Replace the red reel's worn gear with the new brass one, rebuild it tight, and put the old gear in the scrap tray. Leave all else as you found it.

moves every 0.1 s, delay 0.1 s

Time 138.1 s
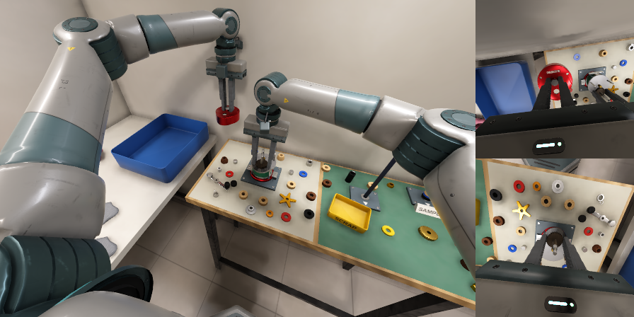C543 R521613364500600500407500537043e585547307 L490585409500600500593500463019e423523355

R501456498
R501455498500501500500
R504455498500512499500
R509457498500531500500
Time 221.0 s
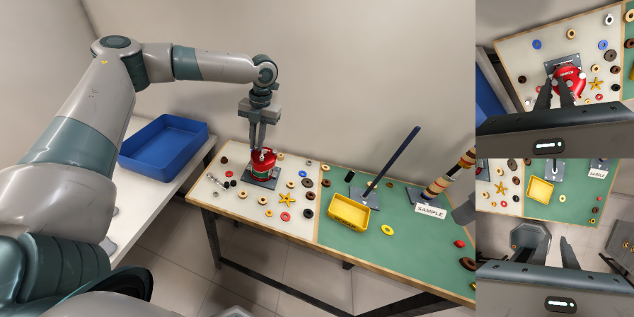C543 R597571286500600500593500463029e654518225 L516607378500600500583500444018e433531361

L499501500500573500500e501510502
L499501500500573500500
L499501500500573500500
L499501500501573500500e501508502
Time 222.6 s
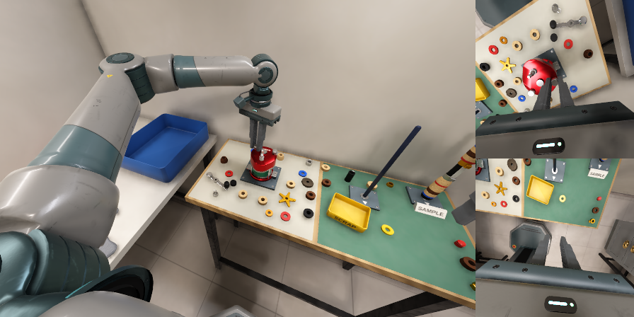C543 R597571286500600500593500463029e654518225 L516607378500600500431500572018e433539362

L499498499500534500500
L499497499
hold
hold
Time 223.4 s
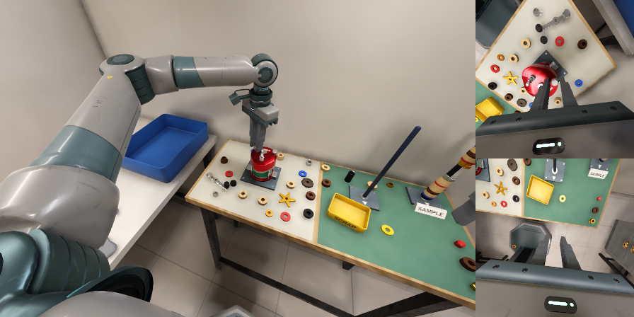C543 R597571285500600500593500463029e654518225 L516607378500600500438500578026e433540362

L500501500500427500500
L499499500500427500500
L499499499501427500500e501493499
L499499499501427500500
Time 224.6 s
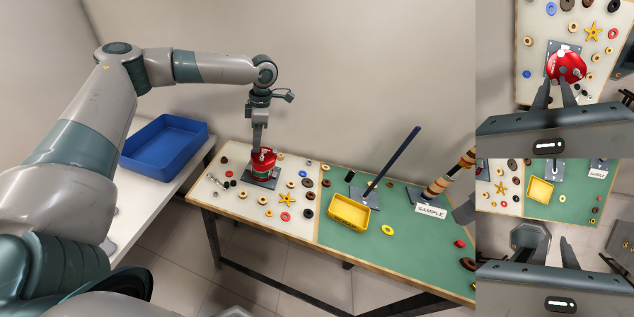C543 R597571285500600500593500463029e654518225 L516607378500600500506500400026e433534361

L499499499500427500500
L499499499500427500500
L499499499500427499500e503493499
L499499500500427499500
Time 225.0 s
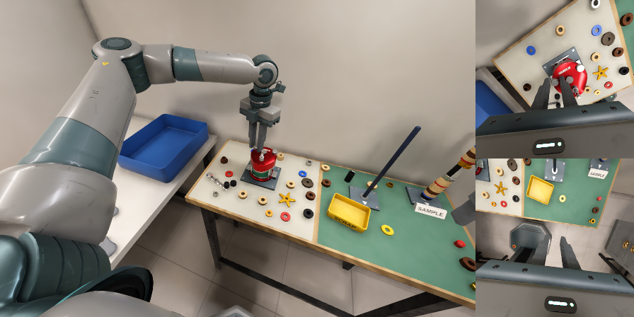C543 R597571285500600500593500463029e654518225 L516607378500600500579500438026e433532361

L499499500500427500500e503490498
L499499499500426500500
L500499499500426500500
L500499499500427500500e504490498
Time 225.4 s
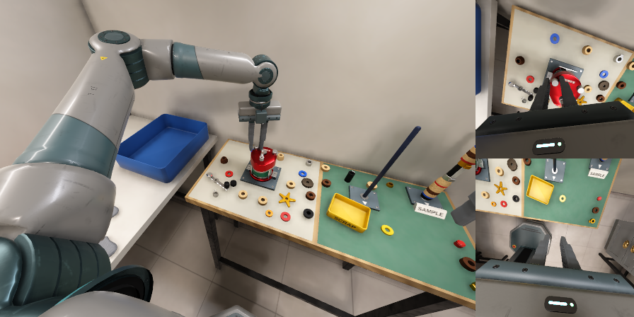C543 R597571285500600500593500463029e654518225 L516607378500600500598500519026e434529360

L500499499500427500500
L499499499500427500500
L499499499500428500500e504489497
L499500499501444500500
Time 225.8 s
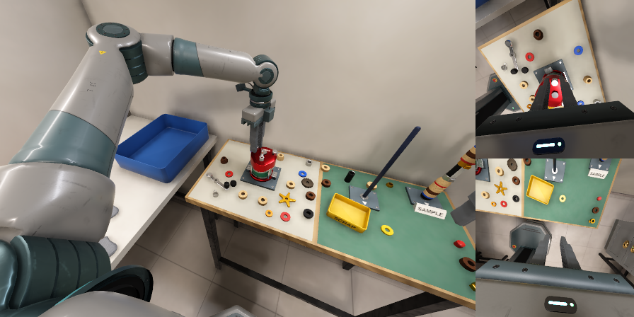C543 R597571285500600500593500463029e654518225 L516608378500600500551500586026e435525359

L499499500501467500474
L500499499500504500500
L499499499500537499500
L499499499500560499500e498511503
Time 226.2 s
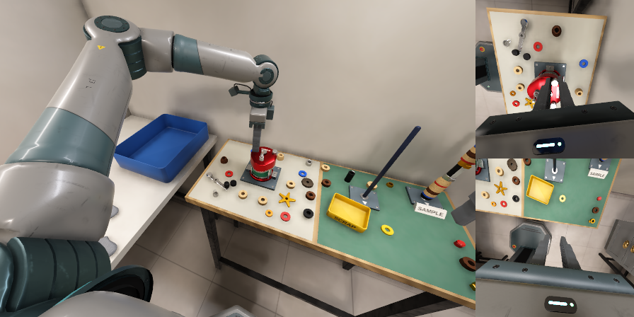C543 R597571285500600500593500463029e654518225 L516608378499600500523500597018e435523359

L499499499500570500500
L499499499500573500500
L499499499500574500500e500511503
L499499499500574500500
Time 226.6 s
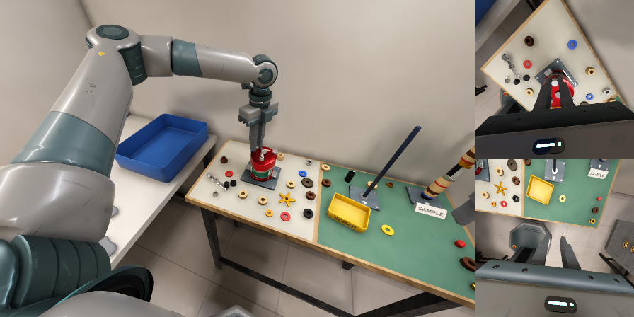C543 R597571285500600500593500463029e654518225 L516607378500600500585500553018e434526359

L499499499500574500500
L499499499500574500500e501511503
L499499499500574500500
L499499499500574500500
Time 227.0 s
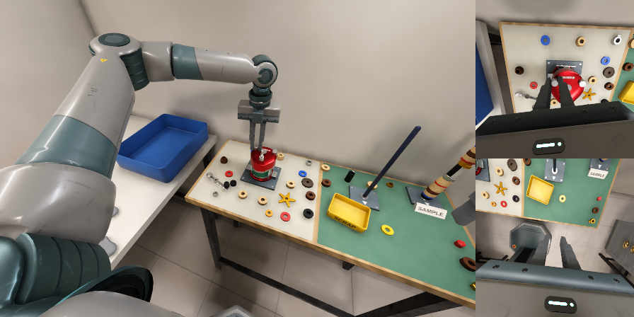C543 R597571285500600500593500463029e654518225 L516608378500600500595500470018e433530360

L499499499500574500500e501509502
L498499499500574500500
L498499499501574500500
L498499499501574500500e501508502
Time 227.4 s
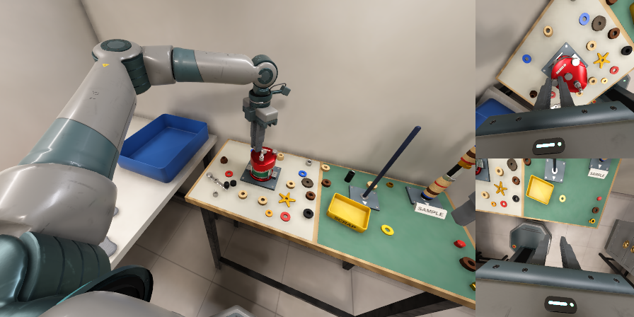C543 R597571285500600500593500463029e654518225 L516608378500600500540500408018e433533361

L498499499501574500500
L498499499501574500500
L498499500501574500500e501506501
L498499500501574501500
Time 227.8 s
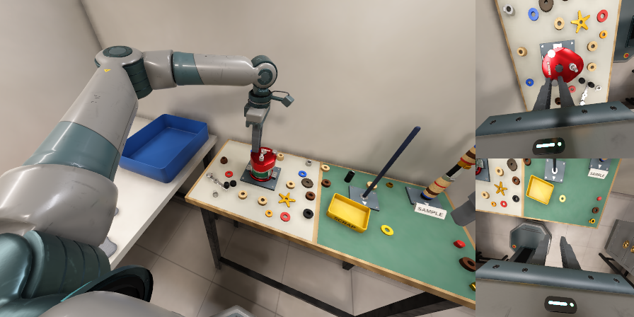C543 R597571285500600500593500463029e654518225 L516608378500600500457500410018e432536361

L498499500501574501500
L498499500501574500500
L498499500500574500500e501505501
L498499500500574500500
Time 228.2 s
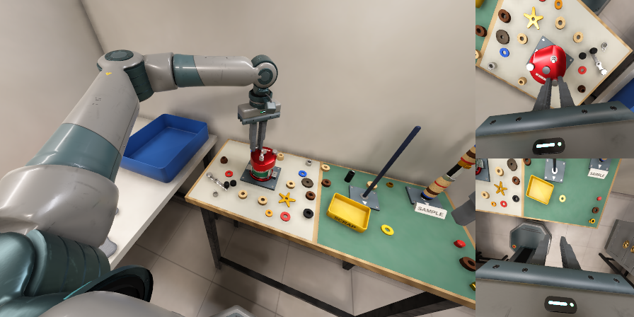C543 R597571285500600500593500463029e654518225 L516608378500600500404500474018e432538362

L499499500500573500500
L499499500501573500500
L499499500501561500500e502505501
L499499500501539500500
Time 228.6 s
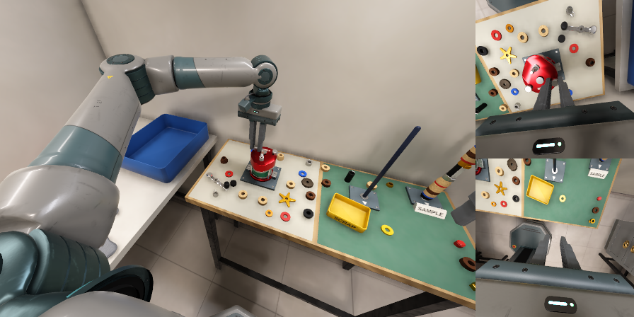C543 R597571285500600500593500463029e654518225 L516608378500600500416500555018e432540362

L499499500500504500510
L499499500500469500508
L499499500500444500500e503497500
L500499499501431500500
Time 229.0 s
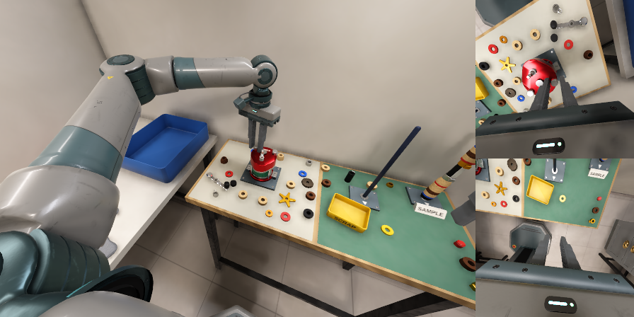C543 R597571285500600500593500463029e654518225 L516608378500600500417500556026e432540362

L500499499501427500500e501493499
L500499499500426500500
L499499499500426500500e502493499
L499499499500426500500
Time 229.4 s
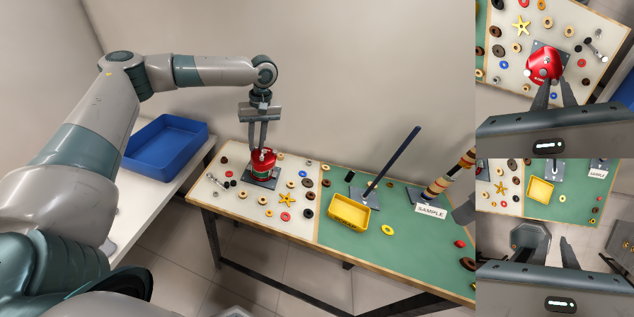C543 R597571285500600500593500463029e654518225 L516608378500600500403500477026e432538362

L499499499500426500500
L500498499500426500500e502493499
L499499499500426500500
L499499499500426500500
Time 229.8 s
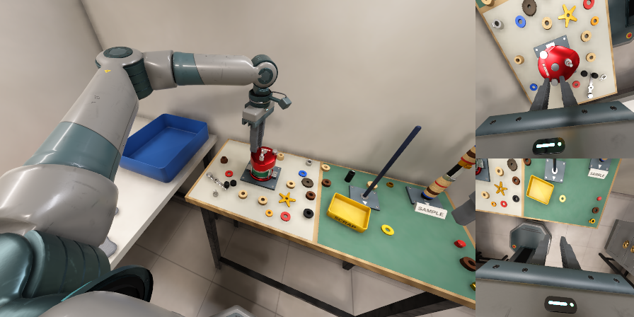C543 R597571285500600500593500463029e654518225 L516607378500600500454500411026e433536361

L499499499500426500500e503492499
L499499499500426500500
L500499500500427500500
L500499499500426500500e503493499
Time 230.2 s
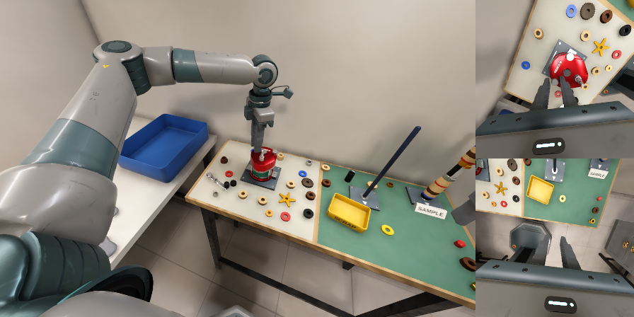C543 R597571285500600500593500463029e654518225 L516608378500600500537500407026e433533361

L500499499500426500500
L499499499500426500500e503490498
L499499499500426500500
L499499499501426499500
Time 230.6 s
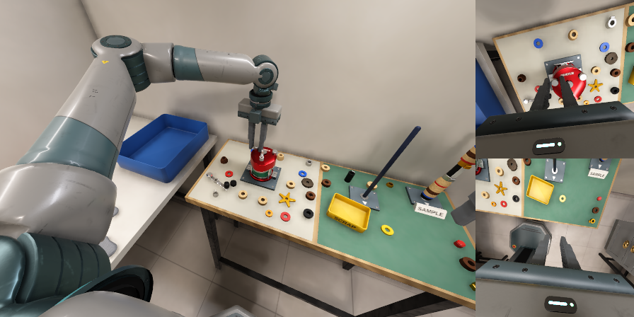C543 R597571285500600500593500463029e654518225 L516608378500600500594500467026e434531360

L499499499500426500500e502491498
L499499499500427500500
L499499500500427500500
L500499500500426500500e504490498
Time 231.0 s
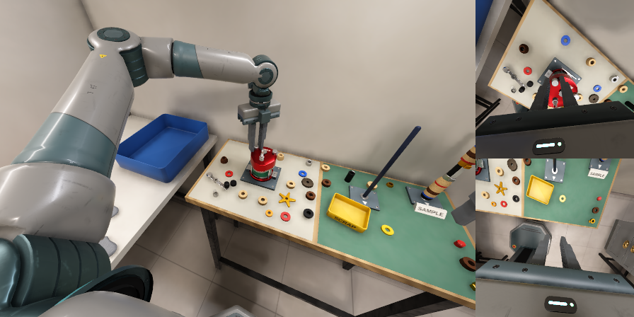C543 R597571285500600500593500463029e654518225 L516608378500600500587500549026e434527360

L500499499500426500500
L500499499500435499500
L499499499501457500500
hold
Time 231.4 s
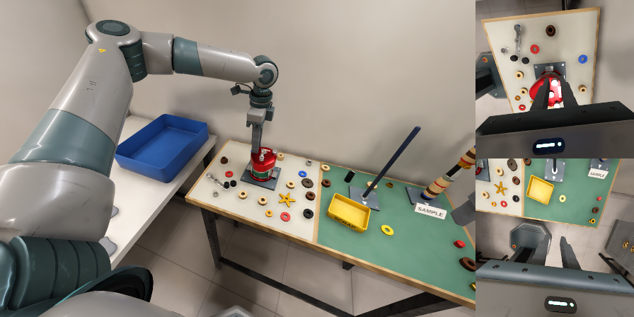C543 R597571285500600500593500463029e654518225 L516608378500600500524500597026e435524359

hold
L499499499500499500500
hold
L499499499500501499474
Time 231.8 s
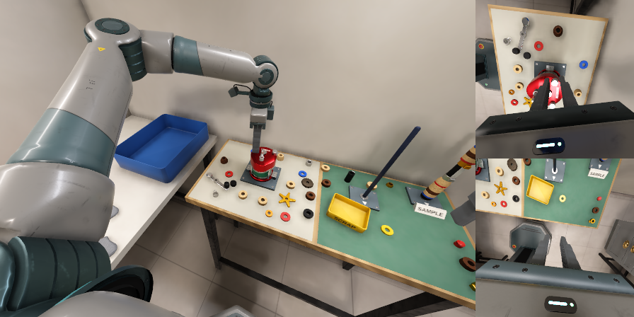C543 R597571285500600500593500463029e654518225 L516608378500600500514500599026e435523359

L500499499500519500500
L500499499500543500500e501507502
L500500499500562500500
L500500499500571500500e501511503
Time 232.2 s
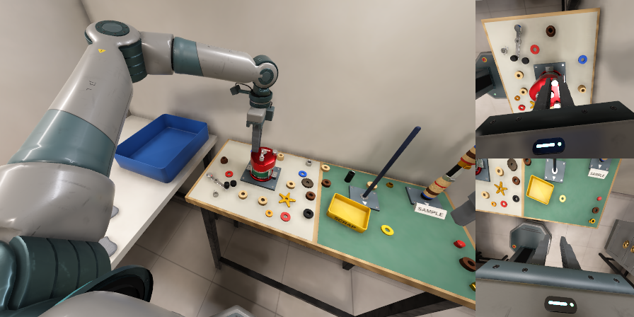C543 R597571285500600500593500463029e655518225 L516608378500600500540500592018e435524359

L499500499500573500500
L499500499500574500500e500511503
L499500499500574500500
L499500499500574500500
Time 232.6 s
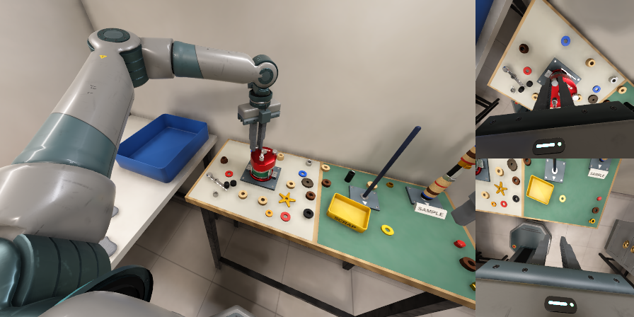C543 R597571285500600500593500463029e654518225 L516608378500600500595500531018e434528360

L499500499500574500500e500509502
L499499499500574500500
L499499499500574500500
L499499499500574500500e500510502
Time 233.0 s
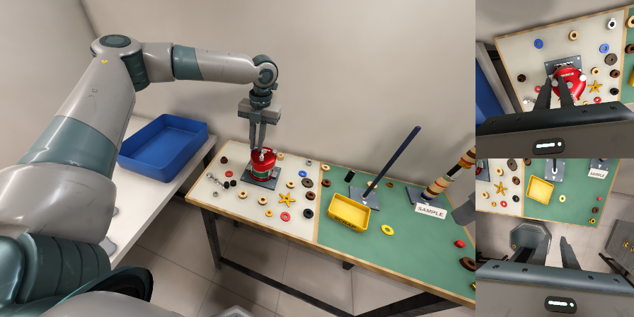C543 R597571285500600500593500463029e654518225 L516608378500600500586500449018e433530360

L498500499500574500500
L498499499500574500500
L498499499500574500500e501508502
L498499499500574500500
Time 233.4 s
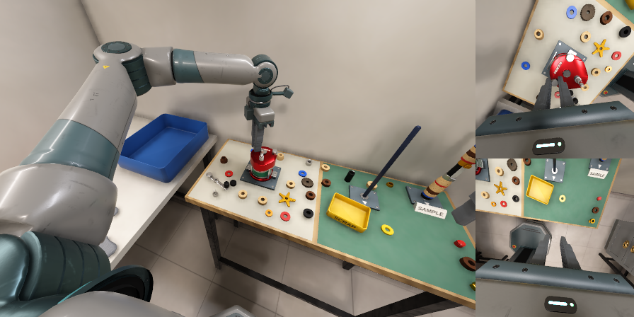C543 R597571285500600500593500463029e654518225 L516607378500600500517500402018e433534361

L498499499500574500500
L498499500500574501500e503508502
L498499500500574500500
L498499500500573500500e502505501
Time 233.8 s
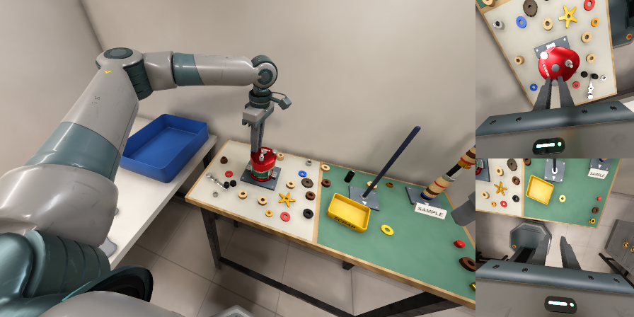C543 R597571285500600500593500463029e654518225 L516608378500600500437500423018e432537361

L498499500501573500500
L498499500501574500500
L498500500501574500500e501506501
L499500500501574500500
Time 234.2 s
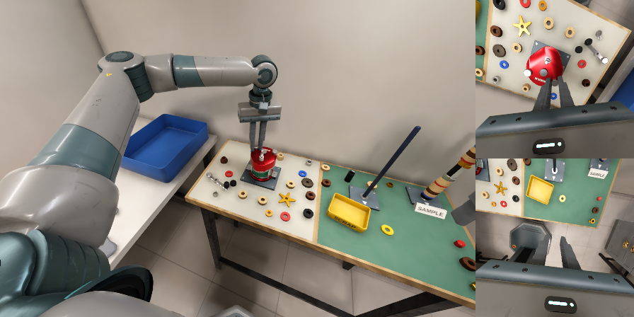C543 R597571285500600500593500463029e654518225 L516608378500600500400500497018e432538362

L499499500501574500500
L499499500500574500500e502506501
L499499500500574500500
L499499500500561500500
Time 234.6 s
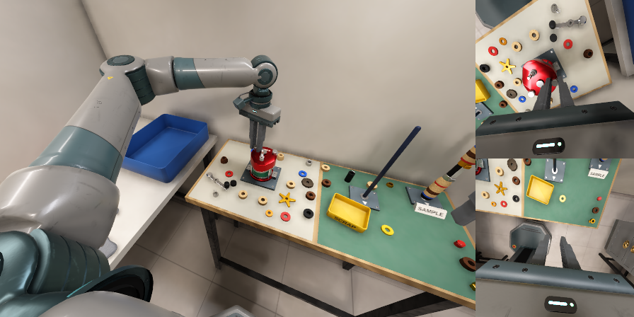C543 R597571285500600500593500463029e654518225 L516608378500600500432500573018e432541362

L499499500500538500500
L499499500500504500510e501499500
L499499500500469500508e502496500
L500499499500444500500
